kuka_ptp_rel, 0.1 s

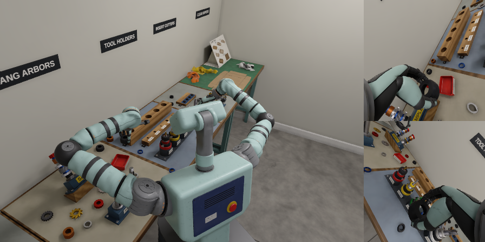R joints 65 84 -28 87 135 -93 3, 548 -368 253, 0 0 -100, 70 71 0, 42, tips 12 11 104, 21 66 106, 5 66 106. L joints 108 66 -71 118 107 -107 118, 513 139 250, 0 0 -100, -99 -12 0, 42, tips 12 -12 104, 20 -65 105, 5 -67 105. Torso joints 186. Base. Camera -442 452 1002, 70 -46 -55, -52 -85 6

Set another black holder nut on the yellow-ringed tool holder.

R: GRIP(27.2)
L: PTP_REL {A1 1.99, A2 -3.99, A3 -1.45, A4 -0.92, A5 0.68, A6 -1.04, A7 3.49}
L: GRIP(26.8)
